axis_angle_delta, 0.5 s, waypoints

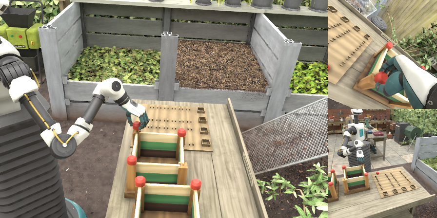R 421 -423 230, 0 0 -100, 77 -64 0, 31, tips 15 24 124, 22 69 125, 4 71 126, -13 64 122, -28 65 109. Base. Camera -241 -1375 1045, 55 64 -53, 78 -63 5

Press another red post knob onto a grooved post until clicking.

position: 0.1 0.2 -3.2; gripper: 1.5; thumb: 0.4 4.0 -1.7; index: -0.1 -2.3 -0.8; middle: 0.1 -1.6 -0.6; ring: 0.0 -0.2 0.0; little: 0.0 -0.2 0.0
base: 0.0 0.0 0.0
